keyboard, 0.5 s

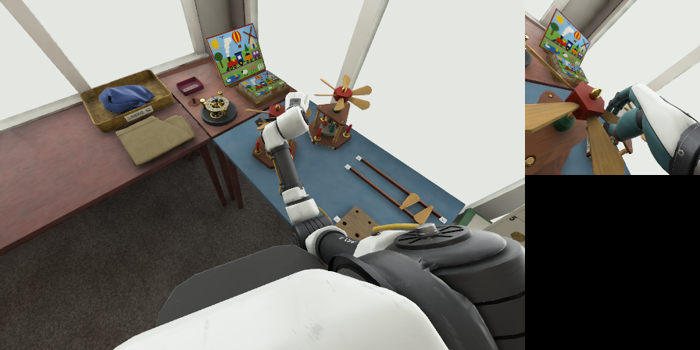R 115 499 609, 21 85 48, 3 -50 87, 18, tips 15 30 124, 24 62 125, 6 65 125, -10 43 55, -22 42 51. Base. Camera 732, 0 83 55, 100 0 0

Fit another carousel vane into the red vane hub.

> a1 r1 s5 e4 z5 thumb -1 -19 5 index 1 11 2 middle 1 12 4
